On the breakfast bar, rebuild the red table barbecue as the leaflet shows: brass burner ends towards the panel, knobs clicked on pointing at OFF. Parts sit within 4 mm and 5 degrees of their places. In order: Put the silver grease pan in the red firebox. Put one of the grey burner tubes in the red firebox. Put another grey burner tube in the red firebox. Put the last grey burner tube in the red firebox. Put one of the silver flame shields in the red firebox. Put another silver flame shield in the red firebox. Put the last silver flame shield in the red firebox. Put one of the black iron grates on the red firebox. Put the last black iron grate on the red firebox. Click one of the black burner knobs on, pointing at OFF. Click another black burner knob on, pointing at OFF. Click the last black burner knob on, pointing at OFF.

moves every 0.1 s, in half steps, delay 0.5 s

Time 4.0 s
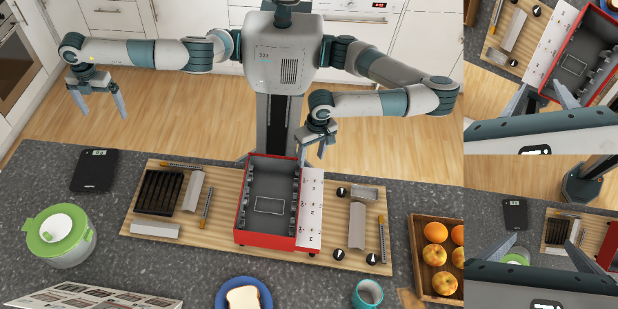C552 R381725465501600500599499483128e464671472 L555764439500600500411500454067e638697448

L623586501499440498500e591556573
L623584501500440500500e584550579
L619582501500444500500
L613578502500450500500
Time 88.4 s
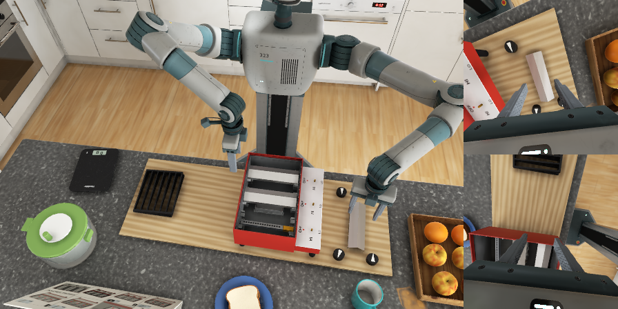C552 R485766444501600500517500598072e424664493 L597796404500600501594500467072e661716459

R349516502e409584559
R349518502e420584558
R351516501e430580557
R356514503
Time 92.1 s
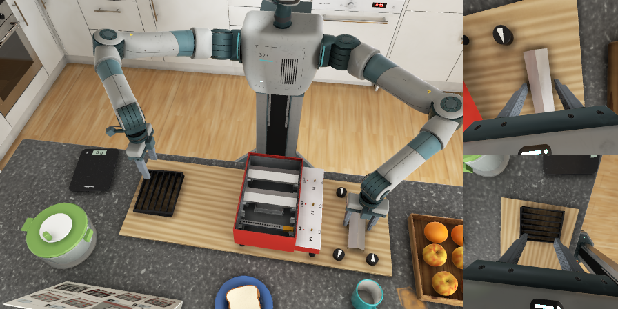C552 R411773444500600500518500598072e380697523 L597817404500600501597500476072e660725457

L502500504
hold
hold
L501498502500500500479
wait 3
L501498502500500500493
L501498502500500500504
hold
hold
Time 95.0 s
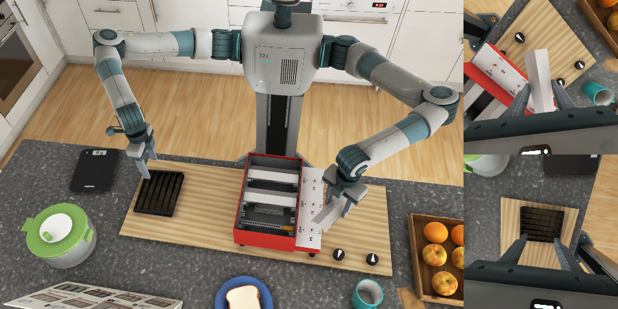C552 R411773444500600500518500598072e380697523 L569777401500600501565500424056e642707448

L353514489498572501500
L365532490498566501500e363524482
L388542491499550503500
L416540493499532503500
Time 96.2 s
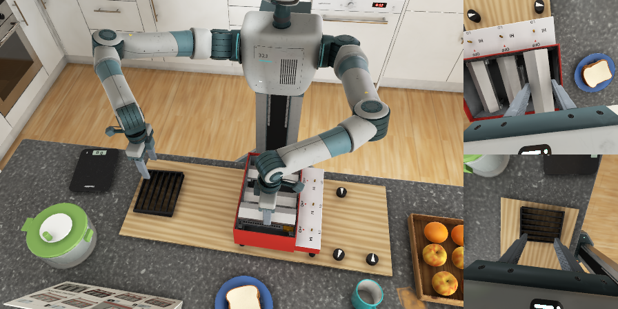C552 R410773444500600500518500598072e380697523 L515776395500600500482500402056e591707436

hold
hold
hold
hold
L505496502
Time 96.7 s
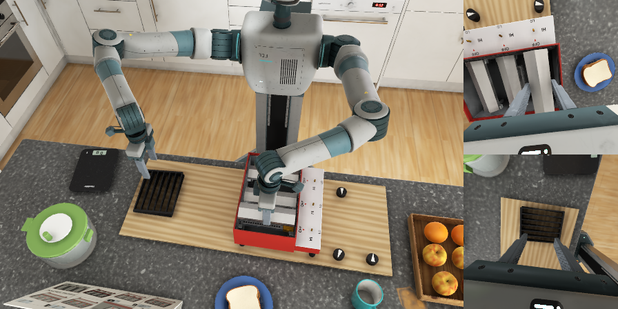C552 R410773444500600500518500598072e380697524 L514776396500600500482500402056e590708436

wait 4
L503506501497500499500
L502516499496500500500
L502528499492500502500
L502534499488500504500
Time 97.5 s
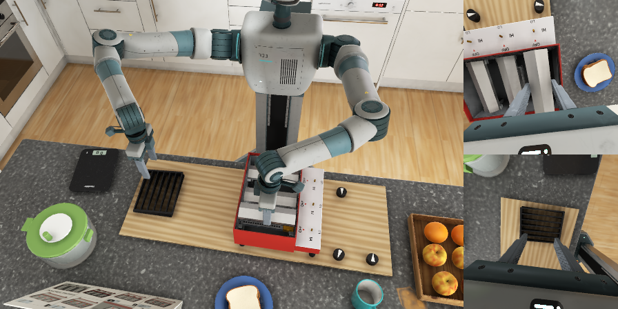C552 R410773444500600500518500598072e380697523 L515776396500600500482500402056e591708436

L503538501486500503500
L504538500486500503500
L503536501
L504532503
L501528502496500502500
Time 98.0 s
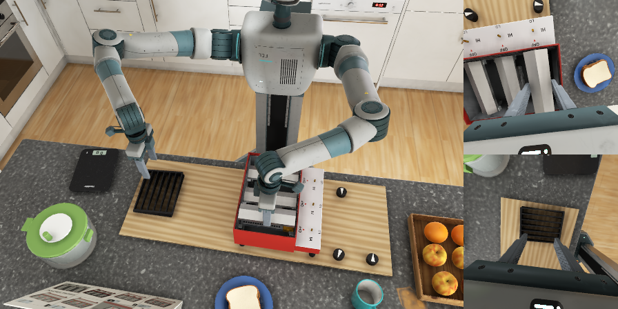C552 R410773444500600500518500598072e380697523 L515778395500600498482498402056e591708436

L502522504
L504516507
L505508511500500500500
L505504511504500500500
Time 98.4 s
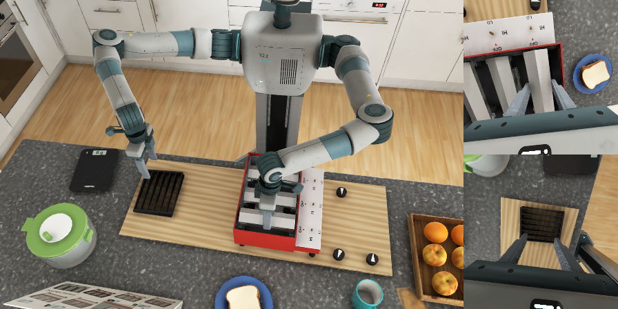C552 R411773444500600500518500598072e380697523 L515784395499600491482491402056e594711435

L504504507511500499500
L502506504514500497500
L502510504517500498500
L501508502514500497500
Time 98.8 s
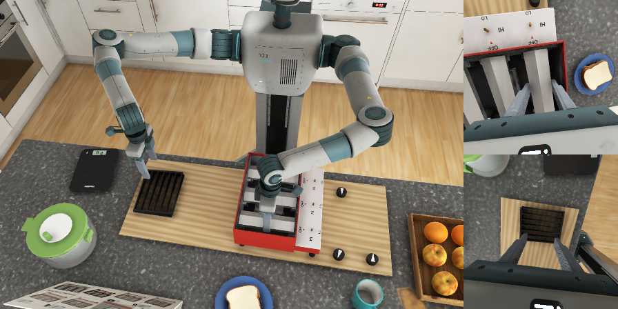C552 R410773444500600500518500598072e380697523 L515788395498599490482490402056e595713435

L503506501
hold
hold
hold
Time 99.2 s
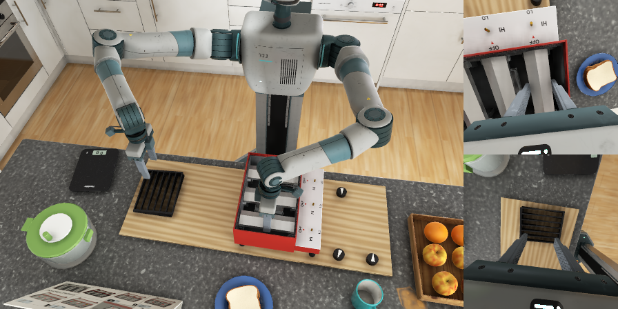C552 R410773444500600500518500598072e380697524 L515789396499600494482493402056e594714435

L503498501
hold
hold
R503512501500476500493 L503500501500500500516
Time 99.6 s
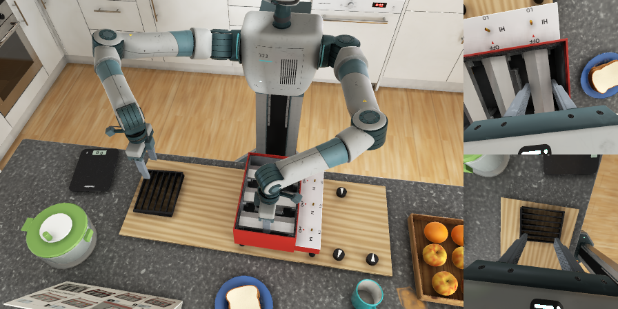C552 R410773444500600500518500598072e380697524 L515791395500600500482500402056e591716435

R503526501500450500500e500512491 L503494501
R502538504500428500500e499518489 L503472501
R502542504500418500500 L505444502
R502542504500416500500 L516410501
R504542503500414500500 L533390499
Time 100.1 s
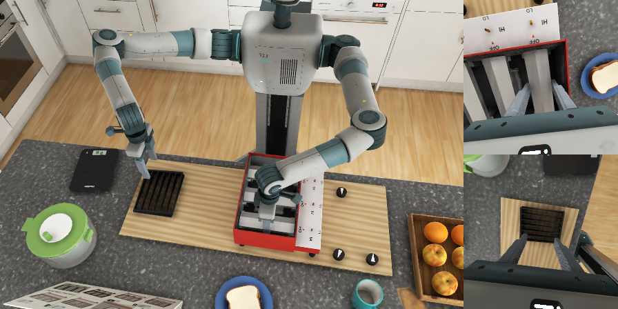C552 R410773444500600500517500598067e380697523 L515791395501600500482500402056e590716435

R504542503500414500500 L563388495
R504542503499414498500 L592402492
R504542503499414498500e499520489 L620434489
R503542501499414498500 L638462484
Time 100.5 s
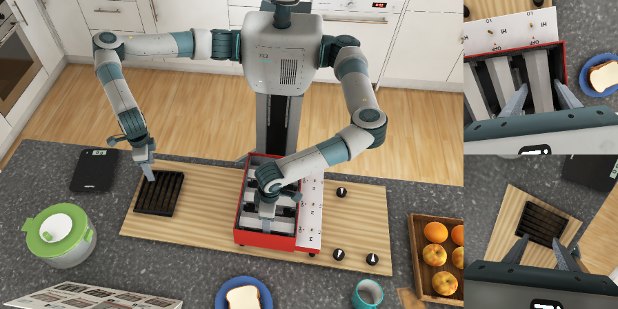C552 R410779444500600500481500598065e380699523 L515786395501600500482500402072e590715435

R503542501498414501500 L648490486
R501544502498414501500 L649506485e613506519
R502544504498414501500 L649516485
R502546504500418500500 L649520485
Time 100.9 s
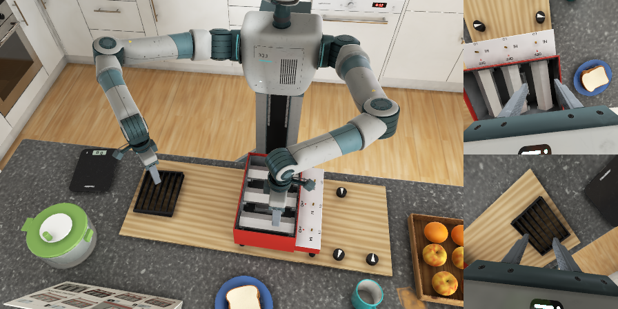C552 R410786444500600501440500580065e379703522 L524771394501600500482500402072e597706436

R502550504500438500500 L649520485
R503552501500462500500 L651520484
R503540501 L647516484
L639512486
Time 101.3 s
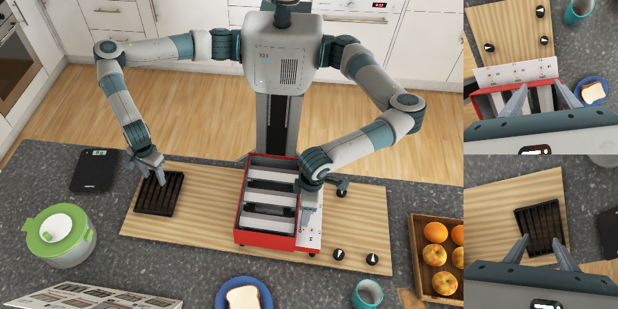C552 R411793444500600500410500545065e379706521 L546769391500600500482500402072e615705439

L618508490
L593504494
L559502497
L530500498
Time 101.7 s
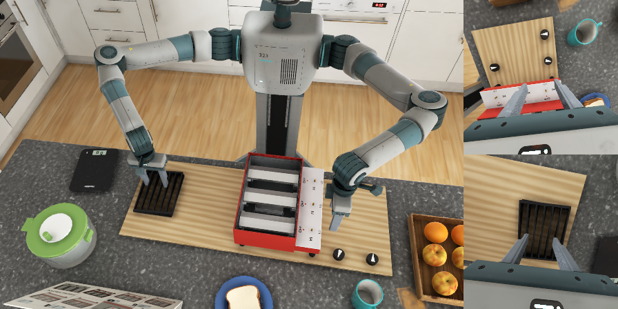C552 R410801444500600501401500514065e378710520 L569772389500600500482500402072e632707443

hold
L504498500
hold
hold
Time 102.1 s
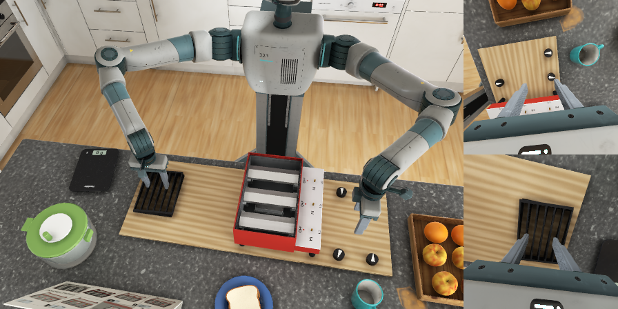C552 R411802444500600501401500512065e378712519 L586773387500600500482500402072e644710448

R500510504
R500526504
R498542505500498500500
R499550503e505514484
R499548503e505516484
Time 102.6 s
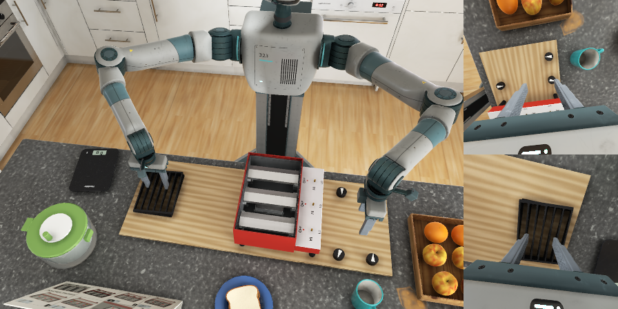C552 R411803444500600501401500513065e378712519 L589773386501600500482500402072e646710449

R501538502e504512487 Le495494498
R502524504
R502512504
hold
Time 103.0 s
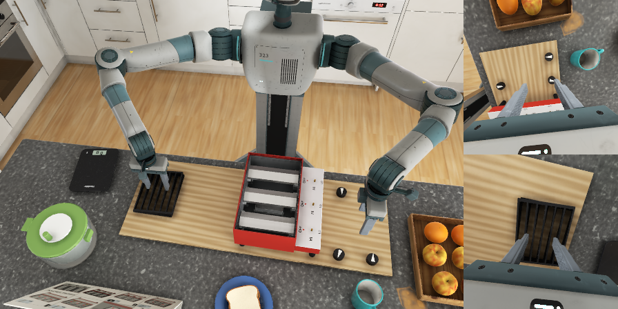C552 R410807444500600501401500512065e378713519 L589773386501600500482500402072e646710449

hold
hold
hold
R501498502500500500475
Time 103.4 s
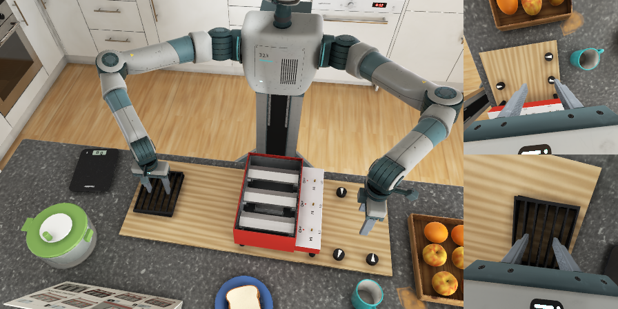C552 R410813444500600501401500512065e379715517 L589773386501600500482500402072e646709450

hold
hold
hold
hold
hold
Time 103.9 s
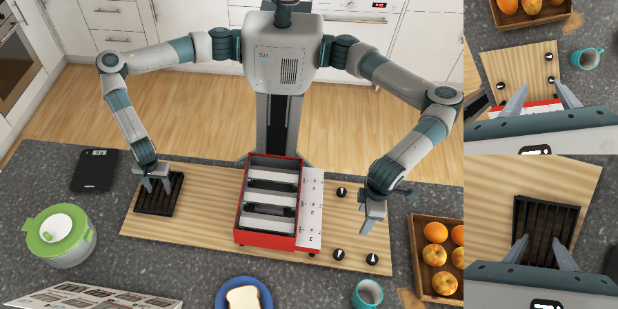C552 R410813444500600501401500512065e379715517 L589773386501600500482500402072e646709450

R513472498
R525448492500494500500
R548416480499482498500 L502498504
R571394471498468501500
R592390465498456501500e538446447
R605392460498450501500e548442435
R613400459500446500500
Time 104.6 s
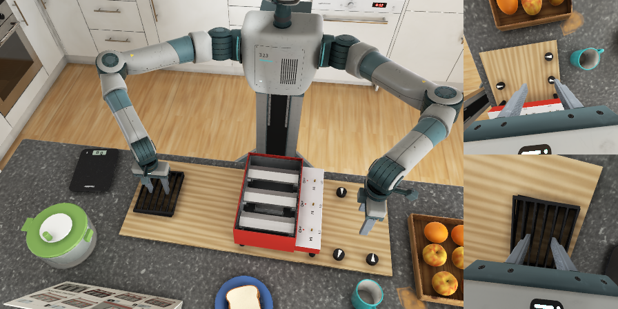C552 R411813444500600501401500512055e379715517 L589773386501600500482500402072e646709450

R618406454500444500500
R622412452500444500500
R626418452500444500500
R628424451499444498500e584462413
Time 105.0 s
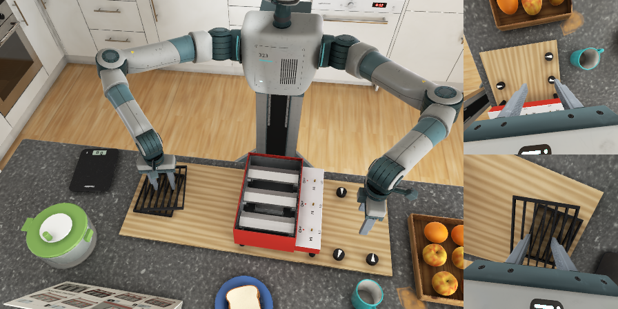C552 R421798440500600500400500495055e381710513 L589773386501600500482500402072e646709450

R631430450499444498500e589464415
R633436449499444498500e595470414
R635442448497444499500e601476416
R637448447498444501500e606482417
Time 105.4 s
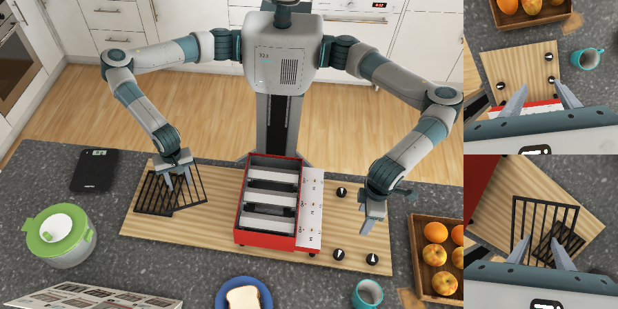C552 R439785432499600501406500466055e390702502 L589773386501600500482500402072e646709450

R639456446500444500500e613490418
R641466447500444500500e621496419
R642476444499444498500e624506422
R643488446499444498500e625514428
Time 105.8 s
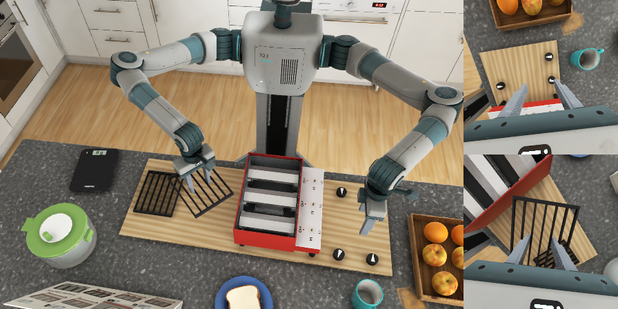C552 R459775424500600501421500439055e403696490 L589773386501600500482500402072e646709450

R641498447497444499500e630524430
R633512449497446499500e630532434
R624524453497452499500e622536445
R604530461499464498500
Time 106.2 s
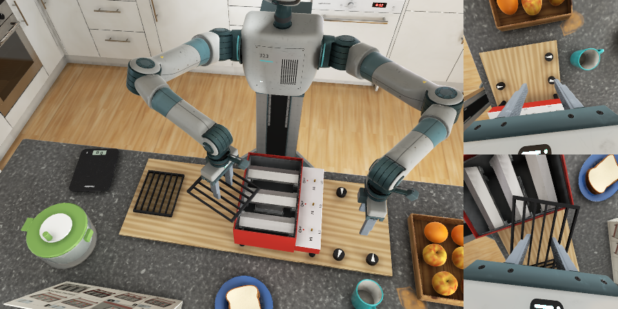C552 R480769415499600501443500418055e419693477 L589774386501600500482500402072e646709450

R580530471499478498500
R547520483
R523508493
R506500499498498501500
